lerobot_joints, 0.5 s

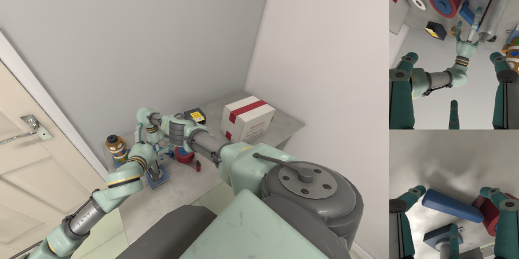R joints 67 12 -70 22 95 -100 -169, 617 -270 815, -14 -7 -99, -86 -48 16, 114, tips 0 -68 147, 55 32 147, -55 32 147. L joints 49 5 -72 113 28 -82 39, 497 -188 1035, 68 -61 -40, 12 63 -76, 142, tips 0 82 147, 71 -41 146, -71 -41 146. Torso joints 442. Base. Head -41 43. Camera 89 -56 1482, 54 -48 -69, -66 -75 0
{"right_j1.pos": 67.2, "right_j2.pos": 11.9, "right_j3.pos": -69.8, "right_j4.pos": 21.7, "right_j5.pos": 95.4, "right_j6.pos": -100.1, "right_j7.pos": -168.7, "right_grip.pos": 80, "right_thumb_x.pos": 0.0, "right_thumb_y.pos": -68.4, "right_thumb_z.pos": 146.9, "right_index_x.pos": 54.8, "right_index_y.pos": 31.8, "right_index_z.pos": 146.5, "right_middle_x.pos": -54.5, "right_middle_y.pos": 31.8, "right_middle_z.pos": 146.8, "left_j1.pos": 48.6, "left_j2.pos": 4.7, "left_j3.pos": -71.9, "left_j4.pos": 113.0, "left_j5.pos": 27.7, "left_j6.pos": -82.2, "left_j7.pos": 38.8, "left_grip.pos": 100, "left_thumb_x.pos": 0.0, "left_thumb_y.pos": 82.0, "left_thumb_z.pos": 146.7, "left_index_x.pos": 71.1, "left_index_y.pos": -41.1, "left_index_z.pos": 146.3, "left_middle_x.pos": -70.8, "left_middle_y.pos": -41.0, "left_middle_z.pos": 146.4, "t1.pos": 441.8, "forward.pos": 0.0, "left.pos": 0.0, "turn_left.pos": 0.0, "pan.pos": -41.4, "tilt.pos": 43.2}

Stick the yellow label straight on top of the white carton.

{"right_j1.pos": 69.1, "right_j2.pos": 18.8, "right_j3.pos": -67.3, "right_j4.pos": 38.6, "right_j5.pos": 99.2, "right_j6.pos": -109.8, "right_j7.pos": -155.3, "right_grip.pos": 68, "right_thumb_x.pos": 0.0, "right_thumb_y.pos": -55.4, "right_thumb_z.pos": 146.9, "right_index_x.pos": 46.3, "right_index_y.pos": 26.8, "right_index_z.pos": 146.5, "right_middle_x.pos": -46.6, "right_middle_y.pos": 26.8, "right_middle_z.pos": 146.9, "left_j1.pos": 48.6, "left_j2.pos": 4.7, "left_j3.pos": -71.9, "left_j4.pos": 113.0, "left_j5.pos": 27.7, "left_j6.pos": -82.3, "left_j7.pos": 38.8, "left_grip.pos": 100, "left_thumb_x.pos": 0.0, "left_thumb_y.pos": 81.9, "left_thumb_z.pos": 146.7, "left_index_x.pos": 71.1, "left_index_y.pos": -40.5, "left_index_z.pos": 146.0, "left_middle_x.pos": -70.8, "left_middle_y.pos": -41.1, "left_middle_z.pos": 146.3, "t1.pos": 441.8, "forward.pos": 0.0, "left.pos": 0.1, "turn_left.pos": 0.0, "pan.pos": -41.4, "tilt.pos": 43.2}
